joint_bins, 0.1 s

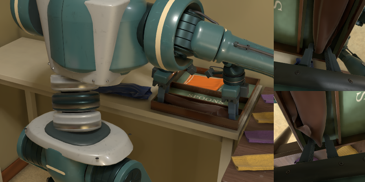R joints 56 62 -82 119 59 -81 -37, 372 -277 31, 7 -9 -99, 99 11 6, 26. L joints 80 4 -109 98 75 -79 15, 344 -30 29, 5 11 -99, -99 -11 -6, 28. Torso joints 378. Base. Camera -775 -621 719, 75 47 -46, 53 -85 1

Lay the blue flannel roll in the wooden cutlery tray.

130 128 129 127 133 126 124 71 129 130 130 128 131 128 126 66 128 128 128 128
